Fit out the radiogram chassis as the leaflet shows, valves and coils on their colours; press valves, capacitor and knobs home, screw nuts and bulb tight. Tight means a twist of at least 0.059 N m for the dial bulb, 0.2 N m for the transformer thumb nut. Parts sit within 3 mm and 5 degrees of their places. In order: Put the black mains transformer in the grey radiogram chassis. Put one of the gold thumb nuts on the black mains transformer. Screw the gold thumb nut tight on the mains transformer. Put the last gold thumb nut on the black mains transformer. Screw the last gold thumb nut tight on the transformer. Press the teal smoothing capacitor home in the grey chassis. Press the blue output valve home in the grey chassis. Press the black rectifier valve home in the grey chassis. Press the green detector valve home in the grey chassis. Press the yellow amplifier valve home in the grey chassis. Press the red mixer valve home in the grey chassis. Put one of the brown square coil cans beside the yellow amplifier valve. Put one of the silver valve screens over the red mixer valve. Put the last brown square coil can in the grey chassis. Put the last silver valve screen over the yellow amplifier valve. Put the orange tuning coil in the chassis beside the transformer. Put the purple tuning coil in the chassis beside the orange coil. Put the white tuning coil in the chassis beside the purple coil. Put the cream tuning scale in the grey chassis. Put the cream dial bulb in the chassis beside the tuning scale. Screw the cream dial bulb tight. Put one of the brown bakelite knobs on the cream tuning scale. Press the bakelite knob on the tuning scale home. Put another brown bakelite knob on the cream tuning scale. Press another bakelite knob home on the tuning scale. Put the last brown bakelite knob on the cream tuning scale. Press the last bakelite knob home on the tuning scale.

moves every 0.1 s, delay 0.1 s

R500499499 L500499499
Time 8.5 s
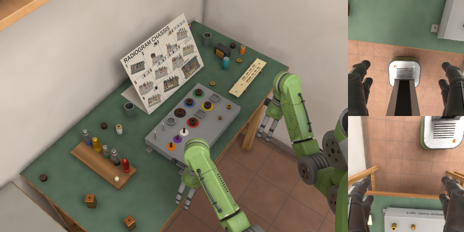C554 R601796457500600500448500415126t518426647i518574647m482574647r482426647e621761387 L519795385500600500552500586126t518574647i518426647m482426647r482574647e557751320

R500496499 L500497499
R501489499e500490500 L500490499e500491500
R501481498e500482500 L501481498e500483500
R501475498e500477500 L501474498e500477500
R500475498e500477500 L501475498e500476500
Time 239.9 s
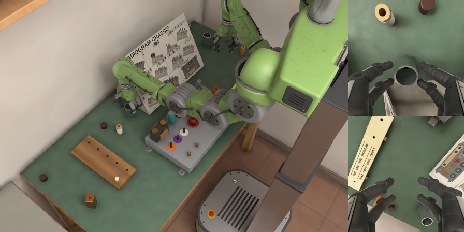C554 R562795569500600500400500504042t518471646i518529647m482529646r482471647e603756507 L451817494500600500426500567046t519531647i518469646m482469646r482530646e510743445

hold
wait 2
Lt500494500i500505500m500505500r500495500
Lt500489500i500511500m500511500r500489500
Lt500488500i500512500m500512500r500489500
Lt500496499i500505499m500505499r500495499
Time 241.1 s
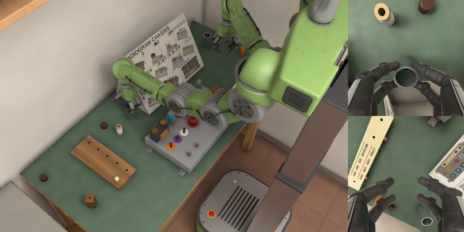C554 R562795569500600500400500504042t518471646i518529647m482529646r482471647e603756507 L451814494500600500425500566019t520517645i518482645m482482645r482518645e511743444

L518447488500488500500
L526450485500484499500t499476488i500536481m500535481r500465481
L531453485500482499500i500535482m500534482r500466482
L535456488499481499500t498478489i500533483m500532483r500467483
L539459494499481499500
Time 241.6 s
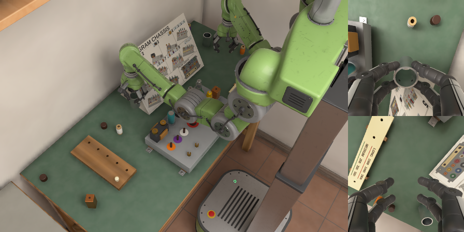C554 R562795569500600500400500504042t518471646i518529647m482529646r482471647e603756507 L462789488498600501412498547019t520517645i518481645m482483645r482517645e521744438

L542463499499482498500t498479490i500532484m500531485r500469484
L544467504499483498500
L541472506499485499500
L536477505499487499500m501530484
L528482504499490499500
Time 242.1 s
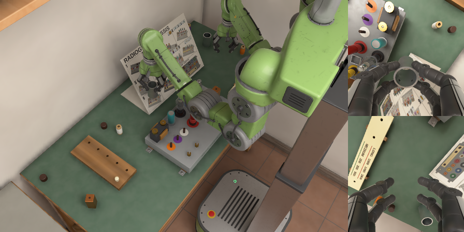C554 R562795569500600500400500504042t518471646i518529647m482529646r482471647e602756507 L481773490498600501402498521019t520517645i518481645m482482645r482517645e530739436

L520487502499493499500i501531485m501530485r501470485
L512492501499495499500
L505497500500498499500
hold
hold
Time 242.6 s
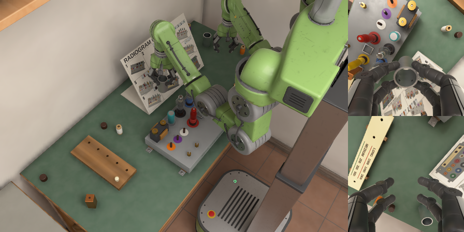C554 R562795569500600500400500504042t518471646i518529647m482529646r482471647e602756507 L490768491499600500400499510019t520517645i518481645m482482645r482517645e535733435

hold
B497502500
L501499498 B486507500
B471514500
Lt498480491i501531485m501529485r501470485 B458520500
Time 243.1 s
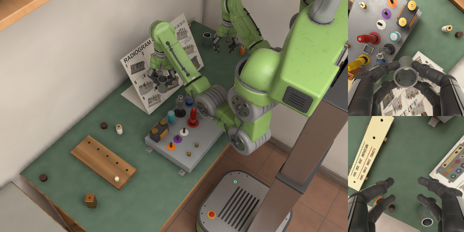C554 R563796567501600499400501504042t518471646i518529647m482529646r482471647e605756502 L491768489500600499400500510019t520517645i518481645m482482645r482517645e538733429

Li501531485m501529485r501470485e498494502 B451524500
Li501531485m501529485r501470485 B450525500
Li501531485m501529485r501470485 B456522500
Li501531485m501529485r501471485 B468516500
Li501530485m501529486r501471486 B483509500
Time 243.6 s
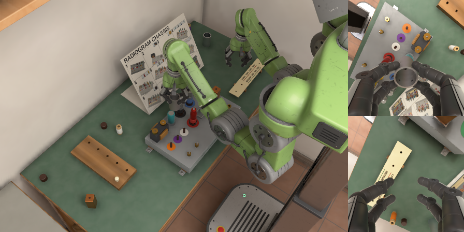C554 R577794540500600501400500504042t518471646i518529647m482529646r482471647e616756480 L504767462499600501400499510020t520517645i518481645m482482645r482517645e549733407

Li502530485m502529486r502471486
Li502530485m502529486r502471486
Li502530485m502529485r502471485
Li502530486m502529486r502471486
Li502530486m502529486r502471486
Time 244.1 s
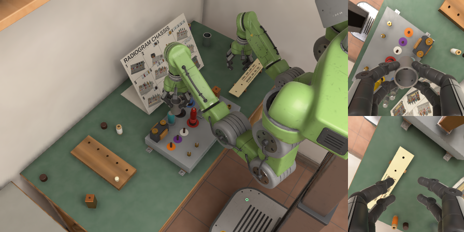C554 R576796542501600499400501504042t518471646i518529647m482529646r482471647e617756479 L503768464500600499400500510020t520517645i518481645m482482645r482517645e549733406

Li502530485m502529486r502471486
Li502530485m502529486r502471486
Lt498480491i502530485m502529486r502471486
Li502530485m502529486r502471486e499494501
Li502530485m502529486r502471486
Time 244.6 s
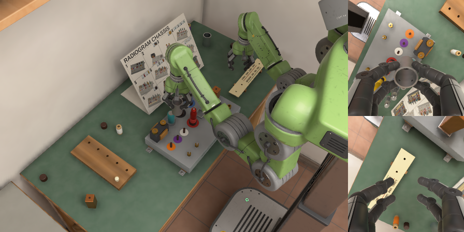C554 R577795540500600500400500504042t518471646i518529647m482529646r482471647e617756478 L504768462499600500400499510020t520517645i518481645m482482645r482517645e549733406

L506500502500498500500i502530486m502529486r502471486
L522500509500493500500i502530486m502529486r502471486
L535501517500488500500i502530485m502529486r502471486
L538502520500487500500i502530485m502528486r502471486
L532503519500489500500i502530486m502528486r502471486
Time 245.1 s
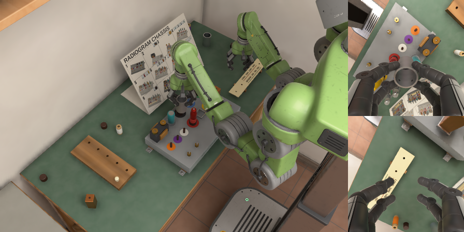C554 R577795540500600500400500504042t518471646i518529647m482529646r482471647e617756478 L513768468499600500400499498020t520517645i518481645m482482645r482517645e553734408

L524507515500491499500i502530486m502528486r502471486
L516511510500494499500i502530485m502528486r502471486
L509513504i502530485m502528486r502471486
L504510500501499500500i502530485m502528486r502471486
L502505498i502530485m502529486r502471486
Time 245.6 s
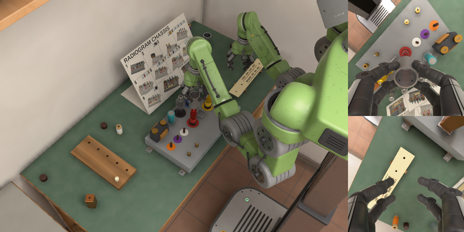C554 R577796540500600500400500504042t518471646i518529647m482529646r482471647e617756478 L522773474500600499401500487020t520517645i518481645m482482645r482517645e556738410

Li502530485m502529486r502471486
Li502530485m502529486r502471486e501481496
Li503530485m503528486r503471486
L500500499i503530485m503528486r503471486
L500502498i503530485m503528486r503471486
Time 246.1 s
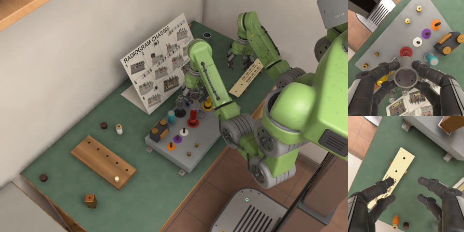C554 R577795540500600500400500504042t518471646i518529647m482529646r482471647e617756478 L523774474500600500401500487020t520517645i518481645m482482645r482517645e556739410

L500505496i503530485m503529486r503471486
L500508496i503530485m503529486r503471486
L500511497i503530485m503528486r503471486
L500513498i503530485m503528486r503471486
L500517499i503530485m503528486r503471486
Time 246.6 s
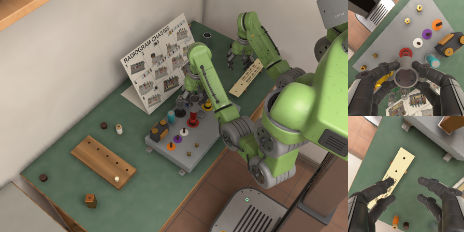C554 R577795540500600500400500504042t518471646i518529647m482529646r482471647e617756478 L523779473500600500401500487020t520517645i518481645m482482645r482517645e556743409

L501524499i503530485m503529486r503471486
L501530499i503530485m503529486r503471486
L501532499i503530485m503528486r503471486
L500530499i503530485m503528486r503471486
L500523498i503530485m503528486r503471486
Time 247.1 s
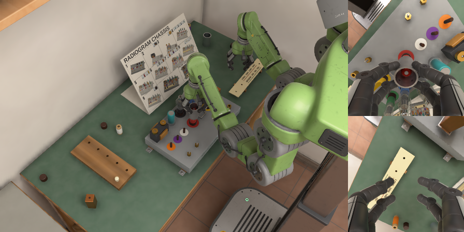C554 R577795540500600500400500504042t518471646i518529647m482529646r482471647e617756478 L523794473500600499401500487020t520517645i518481645m482482645r482517645e556753408

L501515498t497480491i503530485m503528486r503471485
Li503530485m503529486r503471485
L501502499i503530485m503529486r503471486
Lt498480491i503530486m503529486r503471486
Li503530486m503529486r503471486
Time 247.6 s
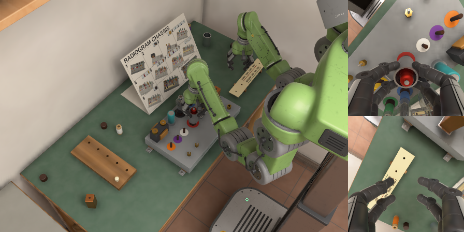C554 R577795540500600500400500504042t518471646i518529647m482529646r482471647e617756478 L523798474500600500401500487020t519518645i518481645m482482645r482517645e557755407

L500499498i503529486m503528486r503472486
L500501498i503529486m503528486r503472486
L500503498500499500500i503529486m503528486r503472486
L500504498i503529486m503528486r503472486
L500505498i503529486m503528486r503472486
L500507499i503530486m503528486r503472486
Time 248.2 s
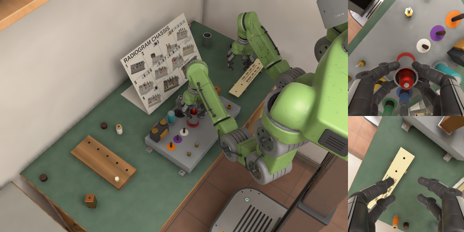C554 R577795540500600500400500504042t518471646i518529647m482529646r482471647e617756478 L523800473500600499401500486020t519517645i518481645m482482645r482517645e557756407

L500507499i503530486m503528486r503472486
L500508499i503529486m503528486r503472486
L500507499i503529486m503528486r503472486
Li503529486m503528486r503472486
Li503530486m503529486r503472486
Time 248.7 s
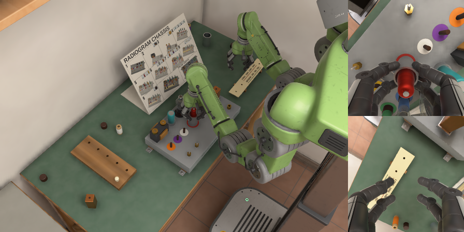C554 R577795540500600500400500504042t518471646i518529647m482529646r482471647e617756478 L522803473500600500401500486020t519517645i518481645m482482645r482517645e557757407

Li503530486m503529486r503471486
Li503530486m503528486r503471486
L501501498t499487495i502520492m502519492r502481492
Lt500497499i501505499m501505499r501495499
Lt500501500i500499500m500499500r500501500
Lt500501500i500499500m500499500r500501500
Lt499501500i500499500m500499500r500501500
Lt499502500i500498500m500498500r500501500
Lt499507500i500493500m500493500r500506500
Lt500511500i500489500m500489500r500511500
